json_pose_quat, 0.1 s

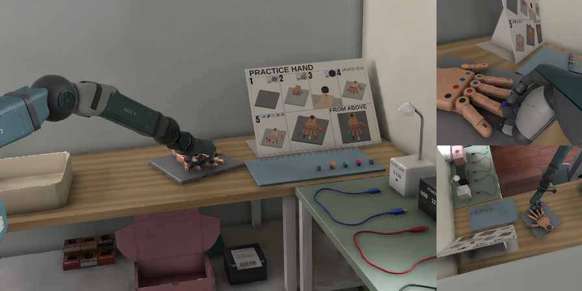R 461 715 28, -16 46 -87, 88 47 8, 2, tips 18 34 106, 19 58 107, 7 44 67. Base. Camera 718 -734 591, -13 94 -32, 99 12 -6
{"arm": {"position": [0.461, 0.715, 0.028], "rotation": [0.194, -0.490, -0.834, -0.163], "gripper": 0.002, "thumb": [0.018, 0.034, 0.106], "index": [0.019, 0.058, 0.107], "middle": [0.007, 0.044, 0.067]}, "base": [0.000, 0.000, 0.000]}

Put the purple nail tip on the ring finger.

{"arm": {"rotation": [0.188, -0.478, -0.835, -0.198], "index": [0.019, 0.060, 0.107], "middle": [0.007, 0.044, 0.070]}}
